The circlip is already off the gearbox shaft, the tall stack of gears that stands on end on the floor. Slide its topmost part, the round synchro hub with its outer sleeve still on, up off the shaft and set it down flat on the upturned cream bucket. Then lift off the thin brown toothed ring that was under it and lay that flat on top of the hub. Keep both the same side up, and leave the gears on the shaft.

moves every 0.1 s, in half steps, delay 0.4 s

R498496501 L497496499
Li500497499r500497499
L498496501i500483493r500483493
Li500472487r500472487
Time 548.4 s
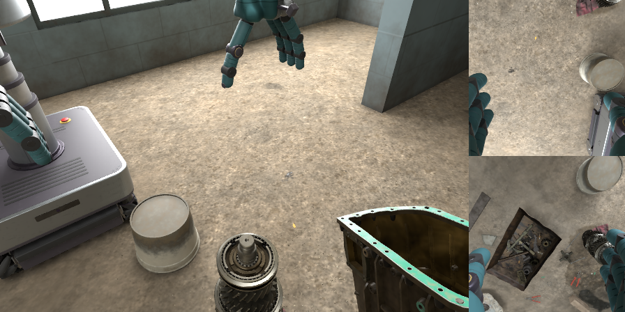C538 R391570337499600501581500558202t500381732i537616735m500616735r463616735e337391370 L515590468500600500419500442202t500620732i537383734m500383734r463383734e455409482

L498494501i500463478r500463478
Li500474482r500474482
Li500481485r500481485
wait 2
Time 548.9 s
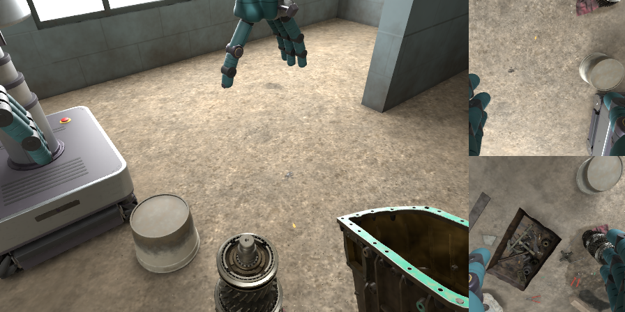C538 R391570337499600501581500558202t500381732i537616735m500616735r463616735e337391370 L515590468500600500419500442202t500620732i537361725m500383734r463361725e455409482

L497496499t500499500m500501500
L495492486t500494500m500506500
L495488467t500489500m500512500
L492484438499500498500t500489500m500512500
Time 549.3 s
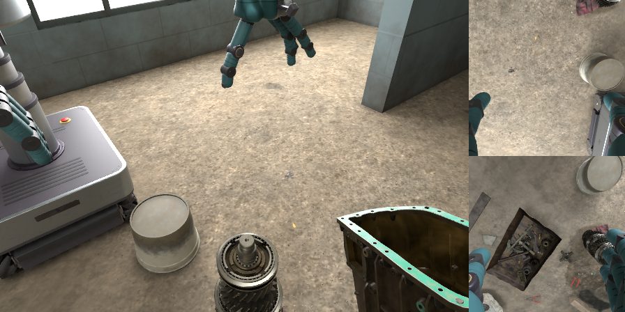C538 R391570337499600501581500558202t500381732i537616735m500616735r463616735e337391370 L515590468500600500419500442202t500620732i537337707m500383734r463337707e455408482

L487480417498498497500t500491500m500511500
L483476398495498493500t500493500m500511500
L483474390493498493500t500494500m500511500
R496496501 L481474387490496492500t500494499m500504499
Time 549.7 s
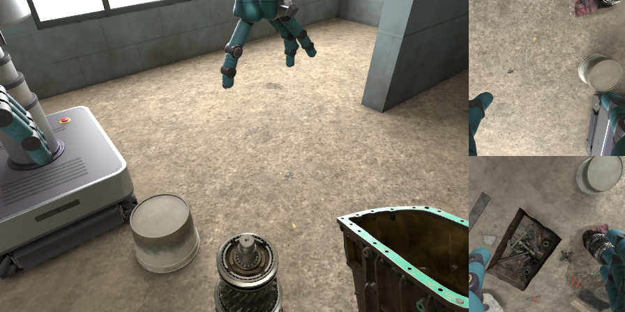C538 R391570337499600501581500558202t500381732i537616735m500616735r463616735e337391370 L514589465500600500419499442195t500613732i537336707m500390735r463336707e454408481

L484474388489494491500t500493499m500504500
L481474387488494489500m500501500
L481472387485496488500t500498501i500503503m500512501r500503503
L481472387484496487500t500501500i500499500m500501500r500499500
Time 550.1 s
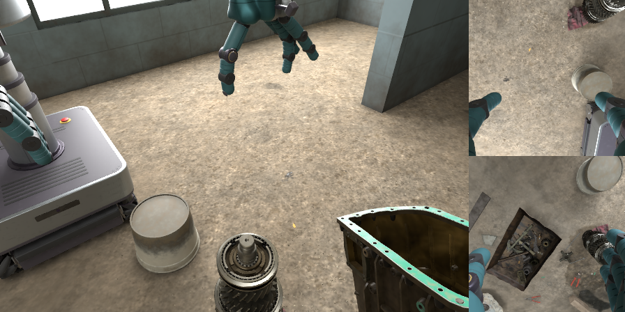C538 R391570337499600501581500558202t500381732i537616735m500616735r463616735e337391370 L512585443504600496420500440167t500602733i537336707m500407735r463336707e449404468

L484472388484494487500t500497500
L480474385485494488500i500499499r500499499
L480474385486494490500
L481474387486496490500
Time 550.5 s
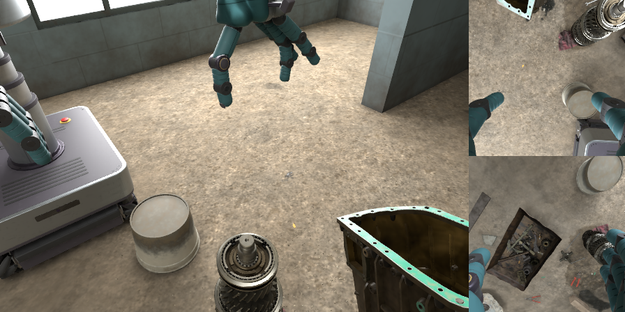C538 R391570336499600501581500558202t500381732i537616735m500616735r463616735e337390370 L509580420512599487423501437155t500597732i537337708m500413735r463337708e445400459

L484474388488496489500i500497497r500497497
L483476386489498491500
L482474384493498493500
L483474386495498496500
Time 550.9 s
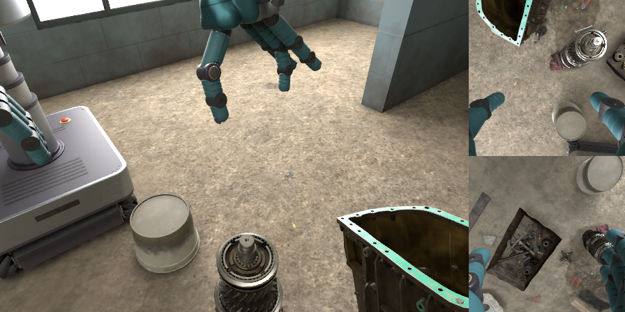C538 R391570337499600501581500558202t500381732i537616735m500616735r463616735e337390370 L506576396519596479426500433156t500594732i537338709m500410735r463338709e438398449

L483472386
L486474394498500497500
L487476402
R498496501 L489482427
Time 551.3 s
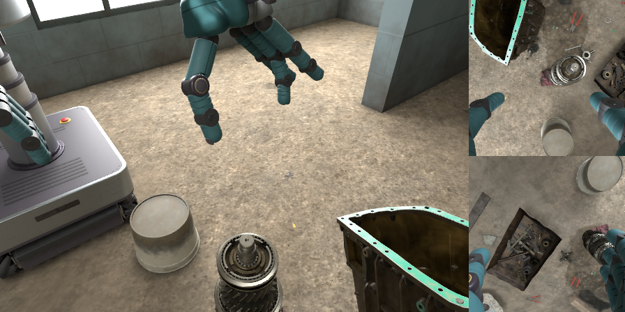C538 R391570337499600501581500558202t500381732i537616735m500616735r463616735e337390370 L503572372524593474427500431156t500594732i537339709m500409735r463339709e429401437

L492486452
L495492479
hold
hold
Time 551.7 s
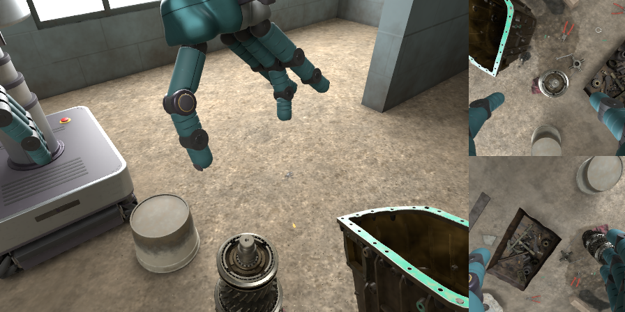C538 R391570337499600501581500558202t500381732i537616735m500616735r463616735e337390370 L501567351524593473428499431156t500594732i537339709m500409735r463339709e419407426

L499496503
R498498501
R498504501 L498500501
R498512501e501528497 L497510502e501532502
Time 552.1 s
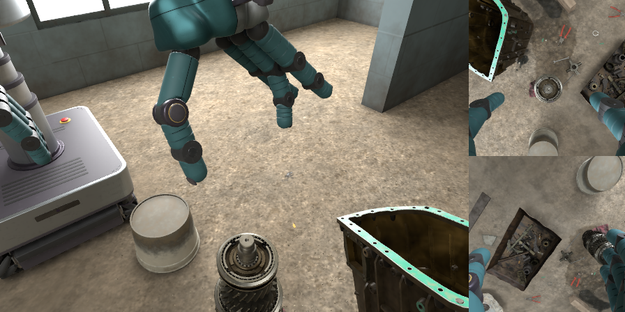C538 R391570336499600501581500558202t500381732i537616735m500616735r463616735e337390370 L500567346525593473427500431156t500594732i537339709m500409735r463339709e417409425

R498524501e499540498 L497524502e501544502
R497536502e499550498 L497536502e500556500
R498546501e499558498 L498544501e499564498
R497552499e501566497 L499548498e500572500
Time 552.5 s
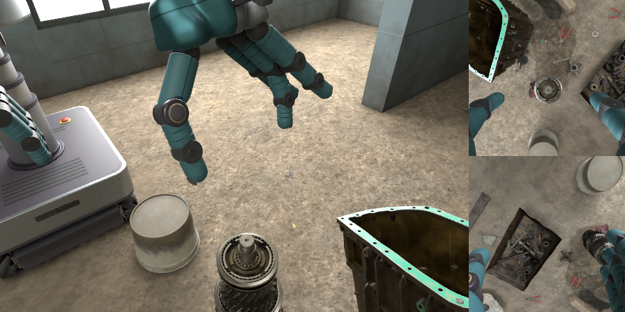C538 R391571337499600501581500558202t500381732i537616735m500616735r463616735e338392370 L500567346526593473427500431156t500594732i537339709m500409735r463339709e417410425

R497554499e501568497 L498552501e500574500
R498552501e501564497 L498552501e500570500
R500540500e501556497 L497542502e500560500
R498534501e499550498 L497534502e499554498
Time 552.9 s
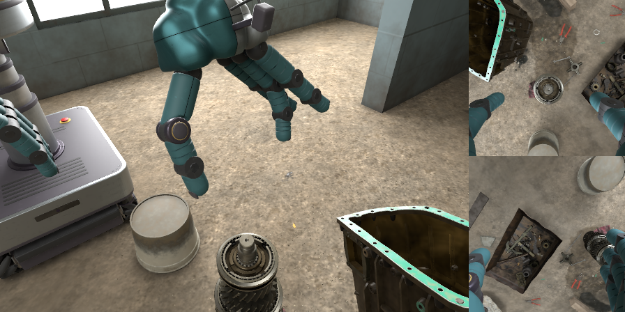C538 R391579337499600501581500558202t500381732i537616735m500616735r463616735e338401370 L501576347526593473427500431156t500594732i537339709m500409735r463339709e418419425

R498538501e499554498 L497538502e499558498
R498544501e501560497 L497544499e499566498
R498544501e501558497 L498542501e499564498
R499536498e501552497 L498534501e499554498
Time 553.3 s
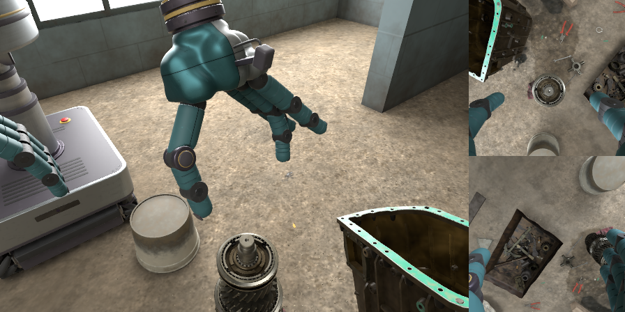C538 R391590336499600501581500558202t500381732i537616735m500616735r463616735e338411370 L501587347526593473427500431156t500594732i537339709m500409735r463339709e418429425

R498534501e499548498 L497530502e500552500
R498536501e499550498 L498536501e500556500
R498538501e499552498 L498538501e499560498
R498540501e499554498 L498542501e499562498
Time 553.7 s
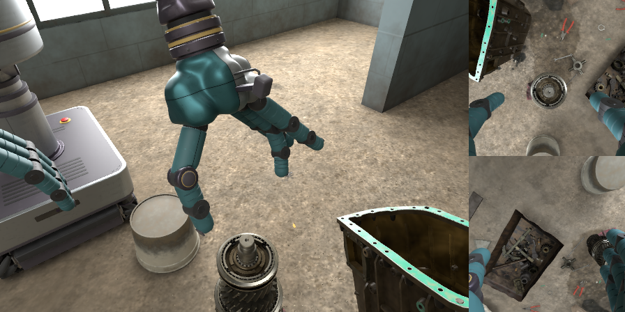C538 R391599337499600501581500558202t500381732i537616735m500616735r463616735e338420370 L501596347526593473427500431156t500594732i537339709m500409735r463339709e418438425

R498542501e501558497 L498540501e499560498
R498542501e501556497 L498538501e499558498
R498536501e501550497 L498534501e500554500
R498528501e499542498 L498528501e500548500
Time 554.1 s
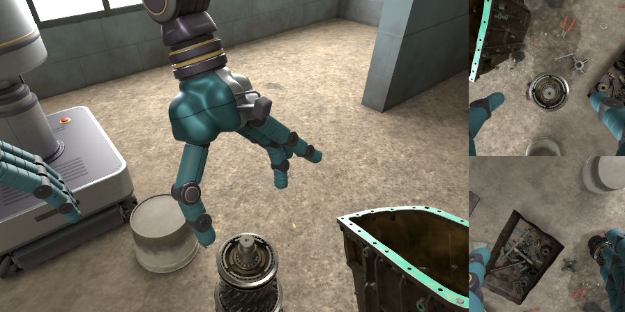C538 R391607337499600501581500558202t500381732i537616735m500616735r463616735e338429370 L500604347525593473427500431156t500594732i537339709m500409735r463339709e418447425

R497526499e499542498 L498526501e499546498
R497524499e499540498 L498522501e499542498
R498516501e499530498 L498514501e499534498
Le501522497
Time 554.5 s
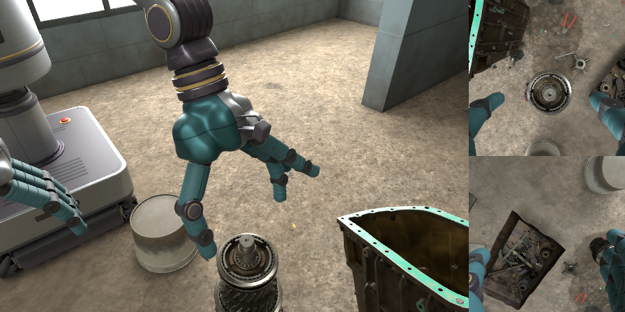C538 R391616337499600501581500558202t500381732i537616735m500616735r463616735e338437370 L501612347526593473427500431156t500594732i537339709m500409735r463339709e418455425

hold
L498494501
hold
hold
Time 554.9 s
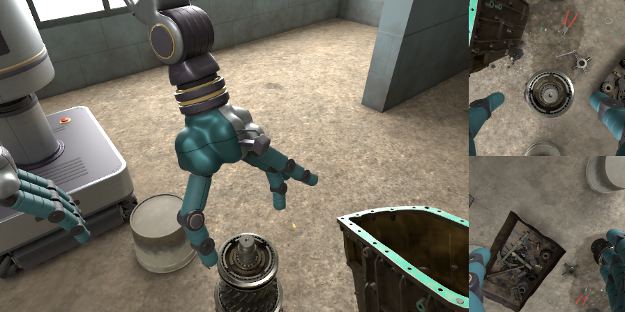C538 R391620337499600501581500558202t500381732i537616735m500616735r463616735e337441370 L500617347526593473427500431156t500594732i537339709m500409735r463339709e418459425

L497508499t500496500i500497497m500504500r500497497
L495520496t500495500m500505500
L494540495499500498500m500505500
L493554493498500497500t500497500m500505500
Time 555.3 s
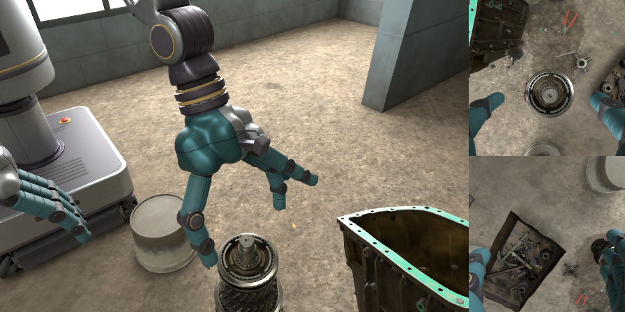C538 R391620337499600501581500558202t500381732i537616735m500616735r463616735e337441370 L500617347526593473427500431156t500594732i537339709m500409735r463339709e417459425

L494564495m500504500
L495562496t500498500
L497550499498500497500t500497500
L498536501t500501500m500502500
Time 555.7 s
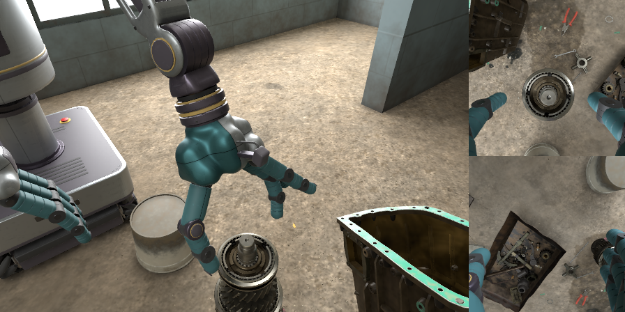C538 R391620337499600501581500558202t500381732i537616735m500616735r463616735e337441370 L500624345526593473427500431146t500589732i537340710m500415735r463340710e417467425

L498522501t500496500i500498498m500508500r500498498
L498516501t500498500i500496496m500501500r500496496
L498508501t500497500i500494495m500498500r500494495
hold
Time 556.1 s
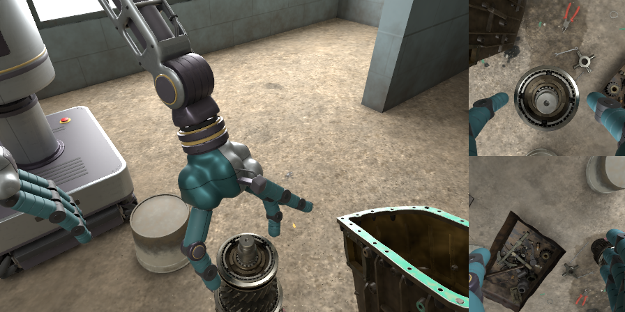C538 R391620337499600501581500558202t500381732i537616735m500616735r463616735e337441370 L500636345526592472427500431142t500588732i537340710m500417734r463340710e416480426

Li500496496r500496496
hold
hold
hold
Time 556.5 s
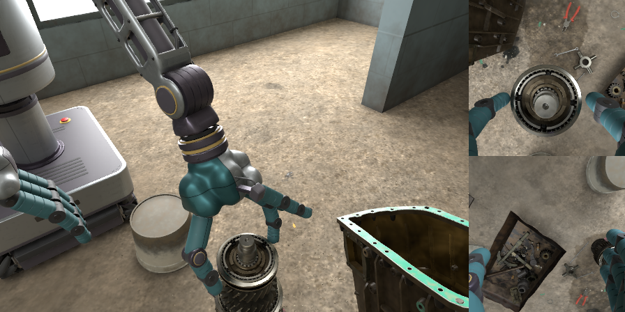C538 R391620337499600501581500558202t500381732i537616735m500616735r463616735e337441370 L500639344527592472427500431139t500586732i537336707m500419735r463336707e415483426

L499494503
L498492504
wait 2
L498494501
hold
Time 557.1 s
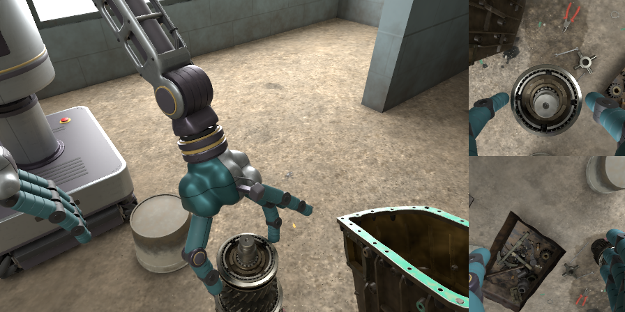C538 R391620337499600501581500558202t500381732i537616735m500616735r463616735e337441370 L500639345527592472427500431139t500585732i537336706m500418734r463336706e415483426

Lt500496500m500504500
Lt500495500m500505500
Lt500495500m500505500
Lm500505500
Lt500498500m500505500
Lt500498500m500505500
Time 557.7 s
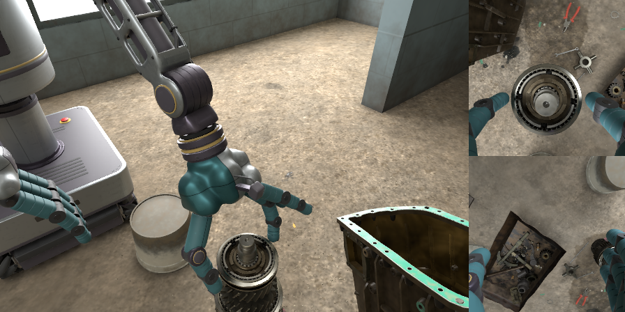C538 R391620337499600501581500558202t500381732i537616735m500616735r463616735e337441370 L499638345527592472427500431136t500584732i537336706m500420734r463336706e415482426

Lt500497500m500501500
L498494501t500496500m500499500
Lt500496500
hold
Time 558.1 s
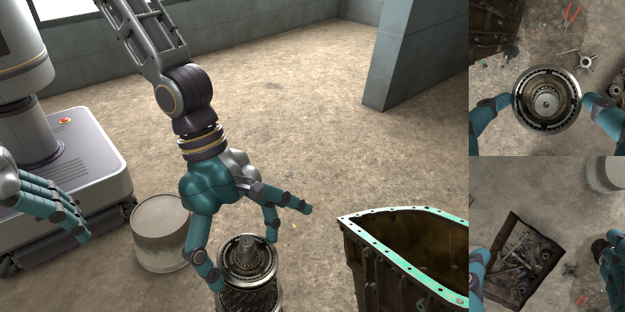C538 R391620337499600501581500558202t500381732i537616735m500616735r463616735e337441370 L499638345527592472427500431127t500580732i537336706m500425734r463336706e415482426

Lt500501500m500502500
Lt500491500i500505505m500518500r500505505
Lt500481499i500510508m500533497r500510508
Lt500474498i500510508m500541495r500510508
Li500510508m500539495r500510508
L497488499t500472497i500510507m500541494r500510507
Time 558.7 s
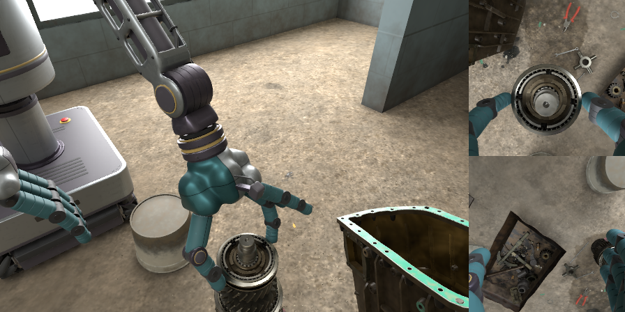C538 R391620337499600501581500558202t500381732i537616735m500616735r463616735e337441370 L499638345527592472427500431124t500577732i537336706m500425734r463336706e415482426

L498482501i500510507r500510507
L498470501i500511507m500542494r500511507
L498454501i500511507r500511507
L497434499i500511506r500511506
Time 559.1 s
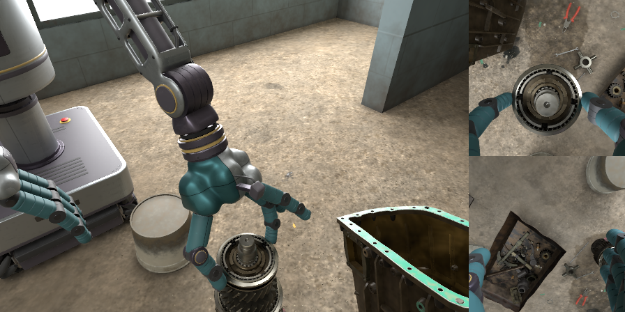C538 R391620337499600501581500558202t500381732i537616735m500616735r463616735e337441370 L500638345527592472427500431119t500575732i537348716m500428735r463348716e416482426

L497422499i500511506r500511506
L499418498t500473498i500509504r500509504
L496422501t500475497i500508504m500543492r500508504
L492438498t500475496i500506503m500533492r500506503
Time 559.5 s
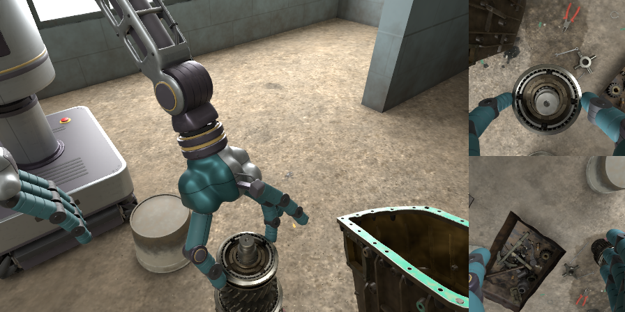C538 R391620337499600501581500558202t500381732i537616735m500616735r463616735e337441370 L499635345527592472427500431119t500575732i537362726m500428735r463362726e416475425

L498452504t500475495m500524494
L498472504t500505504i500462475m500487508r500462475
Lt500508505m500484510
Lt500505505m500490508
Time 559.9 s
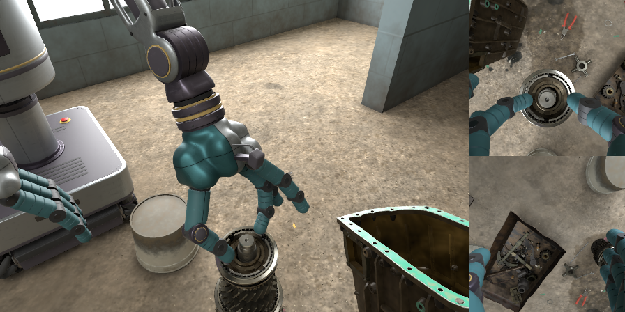C538 R391620337499600501581500558202t500381732i537616735m500616735r463616735e337441370 L499620345528591471427500431047t500546729i537373731m500471728r463373731e416460424

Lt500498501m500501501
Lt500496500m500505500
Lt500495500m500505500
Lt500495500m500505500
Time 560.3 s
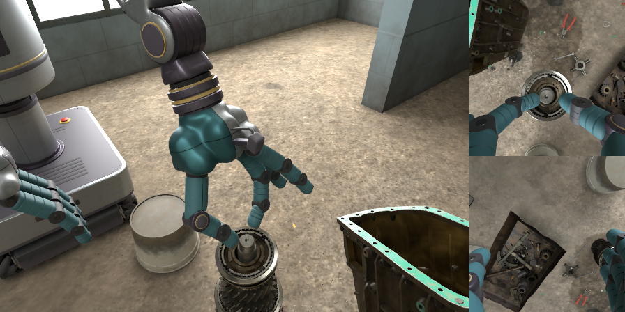C538 R391620337499600501581500558202t500381732i537616735m500616735r463616735e337441370 L499615345527592472428500431044t500541731i537341711m500469734r463341711e416457424

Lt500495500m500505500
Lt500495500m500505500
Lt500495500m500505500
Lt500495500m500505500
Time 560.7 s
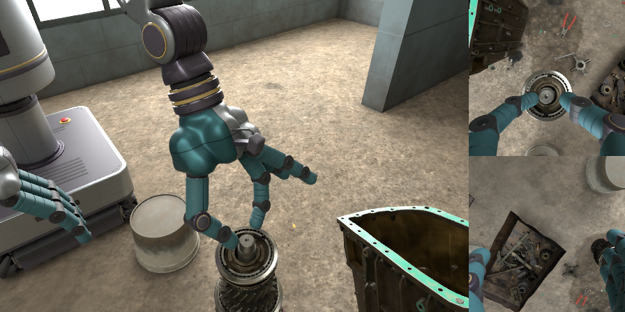C538 R391620337499600501581500558202t500381732i537616735m500616735r463616735e337441370 L499615345527592472427500431033t500536732i537337707m500474735r463337707e416457424

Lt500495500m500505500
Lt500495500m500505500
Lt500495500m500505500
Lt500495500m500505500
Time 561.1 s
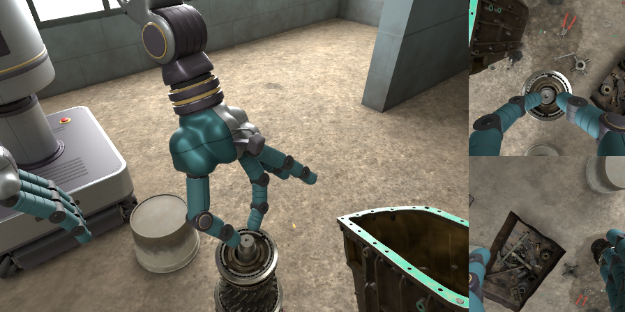C538 R391620337499600501581500558202t500381732i537616735m500616735r463616735e337441370 L499615345527592472427500431022t500530732i537337707m500480735r463336707e416457424

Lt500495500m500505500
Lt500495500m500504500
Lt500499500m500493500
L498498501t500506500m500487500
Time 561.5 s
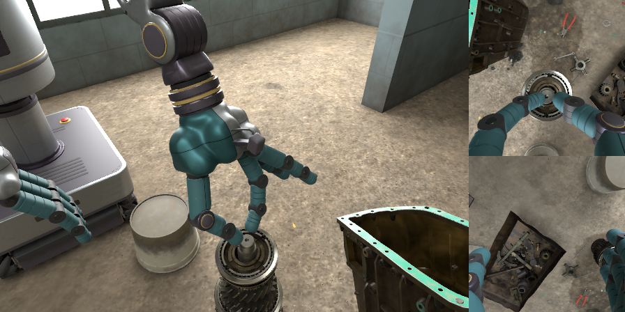C538 R391620337499600501581500558202t500381732i537616735m500616735r463616735e337441370 L499615345527592472427500431010t500524732i537337707m500486735r463336707e416457424

L498500501t500512500m500482500
L498502501t500516500m500482500
L498502501t500518500m500482500
L498502501t500519500m500482500
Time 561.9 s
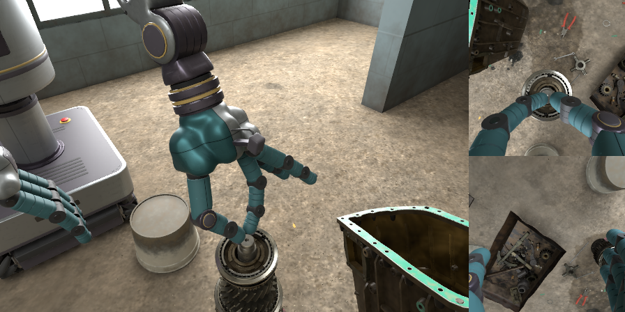C538 R391620337499600501581500558202t500381732i537616735m500616735r463616735e337441370 L499615345527592472427500431006t500520732i537336707m500486735r463336707e416457424

L498502501t500519500m500482500
L498502501t500519500m500482500
L498504501t500519500m500482500
L498504501t500519500m500482500
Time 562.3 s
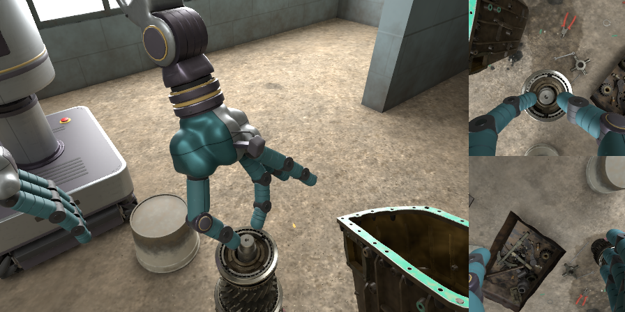C538 R391620337499600501581500558202t500381732i537616735m500616735r463616735e337441370 L499617345527592472427500431046t500538732i537336707m500464735r463336707e416459424

L498502501t500519500m500482500
L498500501t500519500m500482500
L498500501t500516500m500484500
L498502501
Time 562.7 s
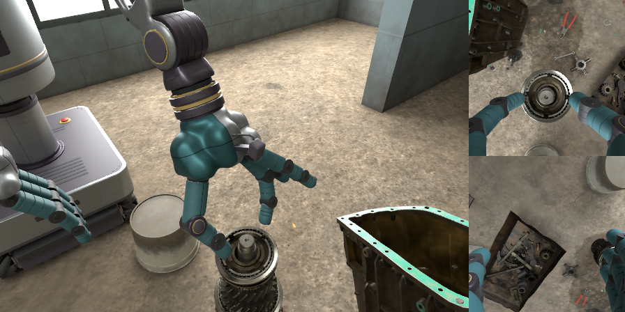C538 R391620337499600501581500558202t500381732i537616735m500616735r463616735e337441370 L499618345527592472427500431091t500561732i537336707m500441735r463336707e416460424

L500504500
L500502500
L498502501
L498502501
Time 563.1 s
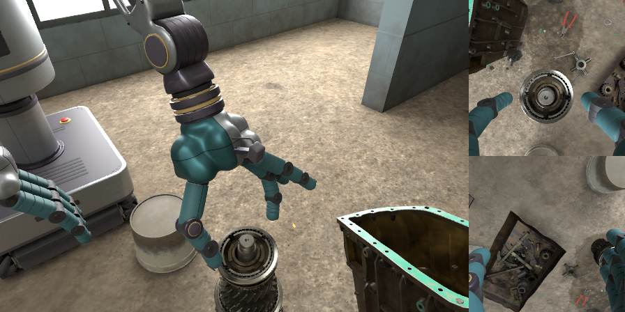C538 R391620337499600501581500558202t500381732i537616735m500616735r463616735e337441370 L499619345527592472427500431133t500582732i537336707m500420735r463336707e416461424

L498502501
L498502501
L498502501
L498502501
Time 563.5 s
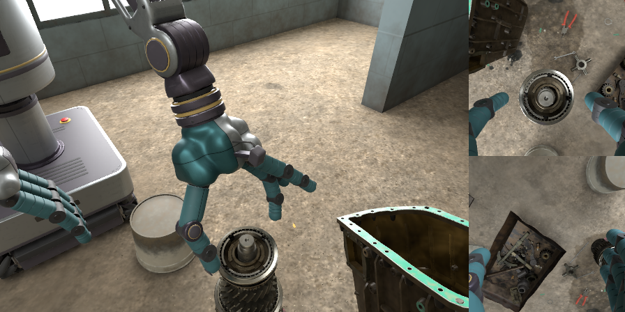C538 R391620337499600501581500558202t500381732i537616735m500616735r463616735e337441370 L499621344527592472427500431139t500585732i537336707m500417735r463336707e416463424

L498502501
hold
hold
hold
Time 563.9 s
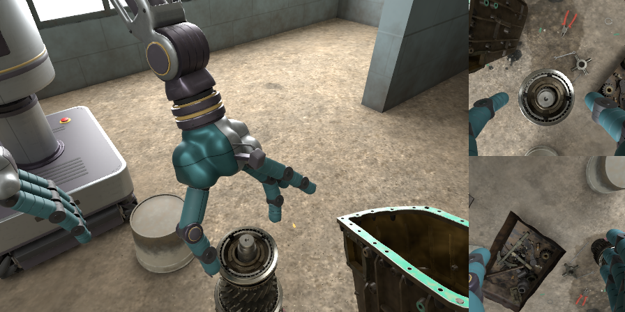C538 R391620337499600501581500558202t500381732i537616735m500616735r463616735e337441370 L499622344527592472427500431139t500585732i537336707m500417735r463336707e416465424

hold
L498510501m500501500
L498524501
L497538502
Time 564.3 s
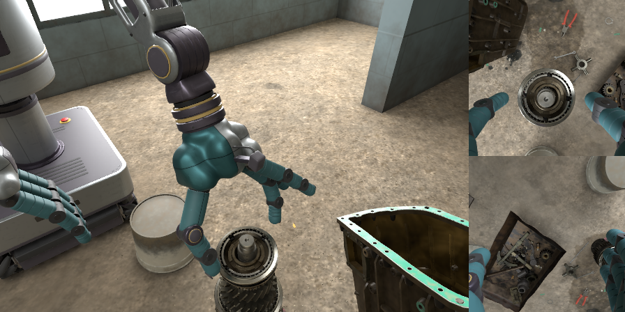C538 R391620337499600501581500558202t500381732i537616735m500616735r463616735e337441370 L499623344527592472427500431139t500585732i537336707m500417735r463336707e416465424

L497538499
L497532499
L497524502
L498510501
L498500501
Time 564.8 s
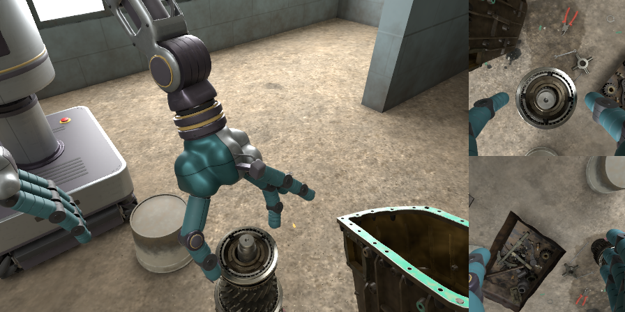C538 R391620337499600501581500558202t500381732i537616735m500616735r463616735e337441370 L499629344527592472427500431138t500584732i537336707m500418735r463336707e416473425

hold
hold
Lt500498500m500502500
Lt500495500m500504500
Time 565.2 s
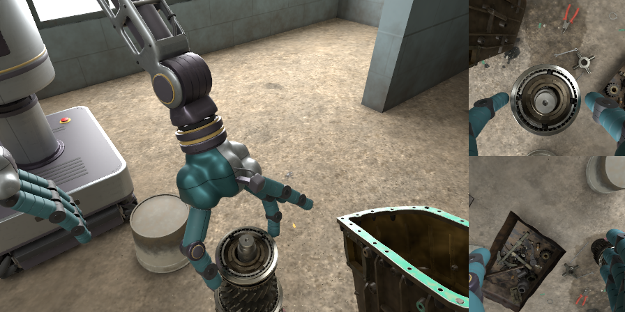C538 R391620337499600501581500558202t500381732i537616735m500616735r463616735e337441370 L499634344527592472427500431138t500585732i537336707m500418735r463336707e415477425

Lm500504500
Lm500504500
Lt500498500m500504500
Lt500498500m500504500
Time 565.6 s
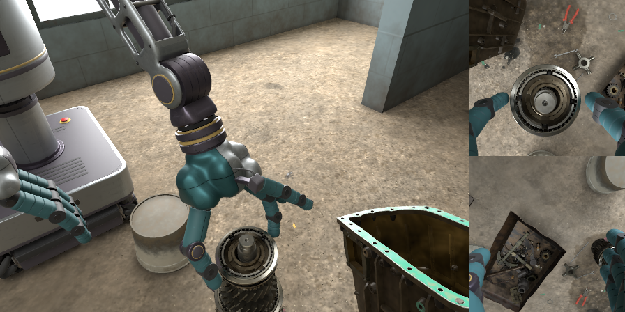C538 R391620337499600501581500558202t500381732i537616735m500616735r463616735e337441370 L499634344527592472427500431135t500583732i537336707m500419735r463336707e416477425

Lt500497500m500504500
Lt500497500m500499500
Lt500497500m500499500
Lt500497500
Lt500497500
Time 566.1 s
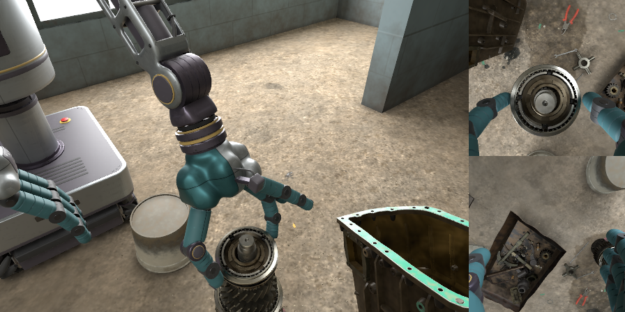C538 R391620337499600501581500558202t500381732i537616735m500616735r463616735e337441370 L499634344527592472427500431127t500580732i537336707m500424735r463336707e416477425

Lt500497500
Li500501501m500508500r500501501
Lt500487500i500508507m500523499r500508507
Lt500477498i500510508m500537496r500510508
Lt500474498i500510508m500539495r500510508
Lt500472497i500510508m500541494r500510508
L498490501i500510507r500510507
L498486501500500500500i500511507r500511507
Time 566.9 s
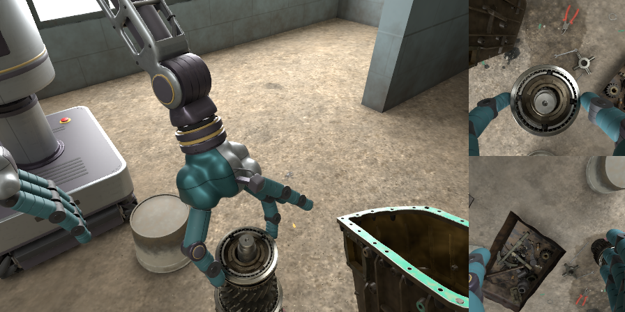C538 R391620337499600501581500558202t500381732i537616735m500616735r463616735e337441370 L499634344527592472427500431121t500575732i537341711m500426735r463341711e416477425

L498478501i500511507r500511507
L498466501i500511506r500511506
L498450501i500511506m500542494r500511506
L496444501t500474497i500509505m500544492r500509505
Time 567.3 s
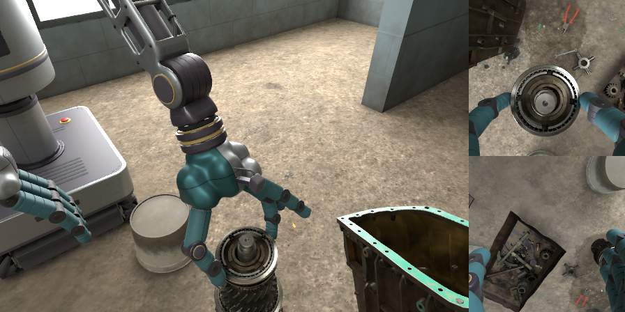C538 R391620337499600501581500558202t500381732i537616735m500616735r463616735e337441370 L499634344527592472427500431120t500574732i537354721m500427735r463354721e416477425

L488442493t500478497i500508504m500544491r500508504
R497498499 L488440493t500481497m500537492
L494444499t500505503i500493496m500492505r500493496
L499464503t500505504i500463475m500486508r500463475
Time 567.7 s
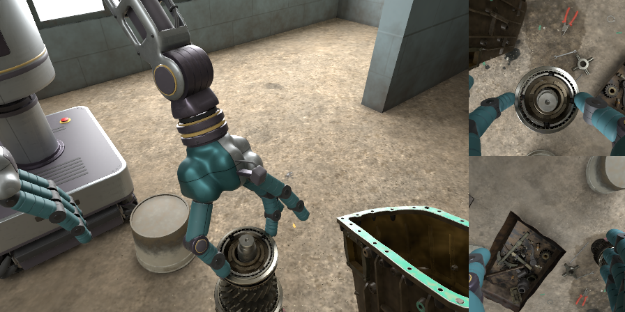C538 R391620337499600501581500558202t500381732i537616735m500616735r463616735e337441370 L501628346527592471428499431086t500554730i537367728m500440734r463367728e417468426

Lt500502503m500492506
R500496500 Lt500498501m500502501
Lt500496500m500504500
R497496499 Lt500496500m500504500
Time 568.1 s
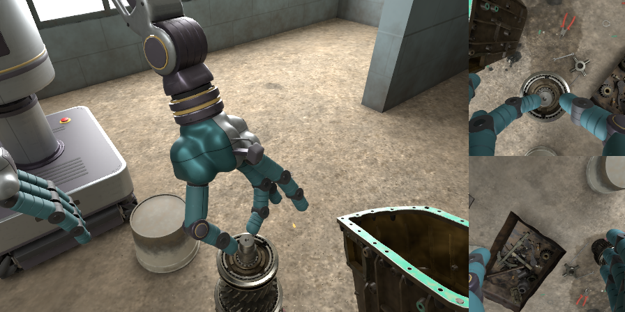C538 R391620336499600501581500558202t500381732i537616735m500616735r463616735e337441370 L499617344527592471427500431045t500541730i537368729m500468731r463368729e416459424

R498496501 Lt500496500m500504500
Lt500496500m500504500
Lt500496500m500504500
Lt500496500m500504500
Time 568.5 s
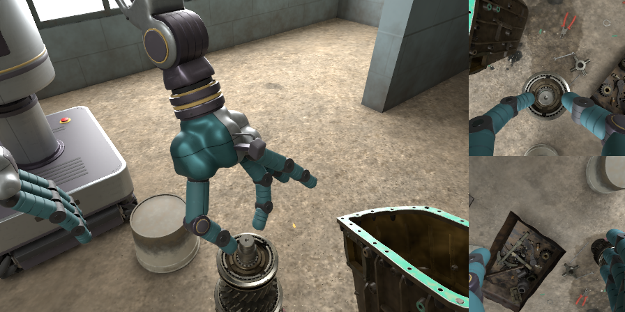C538 R391620337499600501581500558202t500381732i537616735m500616735r463616735e337441370 L499617344527592472427500431046t500541731i537337707m500466734r463337707e416459424

Lt500496500m500504500
Lt500496500m500504500
Lt500496500m500504500
Lt500496500m500504500
